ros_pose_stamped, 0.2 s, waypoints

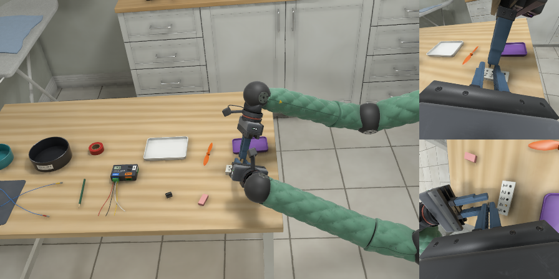R 968 -343 893, 33 39 -86, 13 -92 -37, 5. L 979 -324 876, 11 -93 -34, -93 2 -36, 20. Camera 1120 818 1952, -3 -77 -64, -99 12 -10
right_pose: {position: {x: 0.9677, y: -0.3431, z: 0.8926}, orientation: {x: -0.964, y: -0.029, z: -0.179, w: 0.197}}
right_gripper: {position: 0.0050}
left_pose: {position: {x: 0.9787, y: -0.3240, z: 0.8760}, orientation: {x: 0.495, y: -0.651, z: 0.497, w: 0.290}}
left_gripper: {position: 0.0198}

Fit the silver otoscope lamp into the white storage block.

right_pose: {position: {x: 0.9677, y: -0.3432, z: 0.8926}, orientation: {x: -0.964, y: -0.029, z: -0.179, w: 0.197}}
right_gripper: {position: 0.0066}
left_pose: {position: {x: 0.9780, y: -0.3174, z: 0.8777}, orientation: {x: 0.494, y: -0.651, z: 0.498, w: 0.290}}
